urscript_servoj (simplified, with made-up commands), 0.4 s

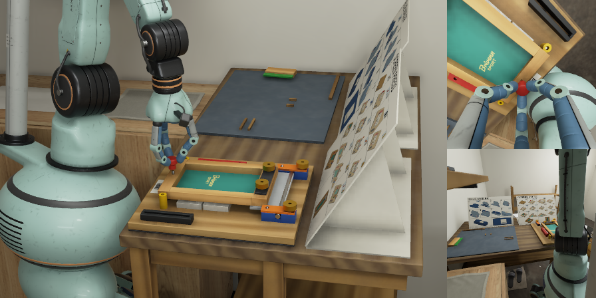R joints 92 -7 141 14 47 129, -18 -268 96, 0 0 -100, -64 77 0, 16, tips 0 -15 146, 15 9 146, -14 8 146. Torso joints 200. Base. Camera -911 -1355 766, 63 65 -42, 71 -70 -3
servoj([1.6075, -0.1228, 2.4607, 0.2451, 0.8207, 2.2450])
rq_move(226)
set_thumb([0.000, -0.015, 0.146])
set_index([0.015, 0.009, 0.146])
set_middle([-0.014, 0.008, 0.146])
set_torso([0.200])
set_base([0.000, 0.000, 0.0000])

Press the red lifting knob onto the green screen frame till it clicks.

servoj([1.5936, -0.1066, 2.4902, 0.2576, 0.7589, 2.2507])
rq_move(253)
set_thumb([0.000, -0.003, 0.140])
set_index([0.000, 0.000, 0.138])
set_middle([0.000, -0.001, 0.138])
set_base([0.000, 0.000, -0.0004])
